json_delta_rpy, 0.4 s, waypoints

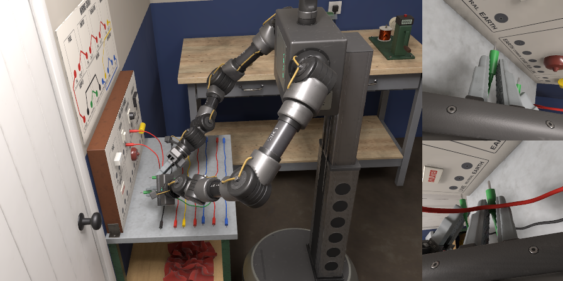R 610 72 82, 70 52 -49, -2 -67 -75, 11. L 636 177 83, 72 -50 -48, 2 -68 74, 11. Base. Camera 357 1449 1128, 2 -84 -54, -100 0 -5

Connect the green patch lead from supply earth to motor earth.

{"right": {"position": {"x": 58.5, "y": -3.5, "z": -10.2}, "rotation": {"roll": 2.0, "pitch": -0.9, "yaw": 0.5}, "grip": 0.00}, "left": {"position": {"x": 35.8, "y": -15.2, "z": -12.3}, "rotation": {"roll": -2.6, "pitch": -0.4, "yaw": -1.5}, "grip": 0.00}, "base": {"forward": 0.1, "left": 0.0, "turn_left": 0.0}}
